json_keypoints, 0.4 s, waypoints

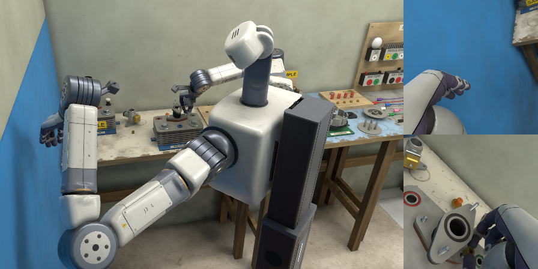R 515 -301 111, 3 -2 -100, 87 -50 3, 2, tips 17 34 107, 19 56 108, 6 45 63, -10 43 56, -22 41 51. L 366 389 339, 0 0 -100, -100 4 0, 96, tips 15 12 123, 21 -106 124, 4 -106 125, -13 -107 122, -28 -104 102. Base. Camera -361 863 879, 48 -71 -52, -82 -58 3
{"right": {"points": [511.4, -298.3, 230.7, 505.0, -295.2, 110.4, 524.1, -306.1, 111.2], "thumb": [17.1, 33.8, 106.5], "index": [19.3, 56.3, 107.8], "middle": [6.1, 45.2, 62.9], "ring": [-9.9, 43.2, 55.7], "little": [-21.6, 41.3, 51.1]}, "left": {"points": [365.8, 389.4, 459.2, 308.1, 391.4, 339.1, 424.0, 386.5, 339.4], "thumb": [15.0, 12.0, 123.1], "index": [21.1, -105.7, 124.2], "middle": [4.0, -106.2, 125.3], "ring": [-12.6, -106.9, 121.5], "little": [-28.2, -104.4, 102.2]}, "base": [0.0, 0.0, 0.000]}

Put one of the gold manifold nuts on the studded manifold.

{"right": {"points": [511.7, -298.5, 222.1, 505.6, -296.5, 101.9, 522.9, -306.4, 102.5], "thumb": [17.5, 39.4, 104.7], "index": [20.4, 49.0, 103.1], "middle": [6.1, 44.5, 62.6], "ring": [-10.2, 42.7, 55.8], "little": [-20.9, 40.5, 52.0]}, "left": {"points": [365.9, 389.4, 459.2, 308.2, 391.4, 339.1, 424.1, 386.5, 339.3]}, "base": [0.1, 0.0, 0.000]}
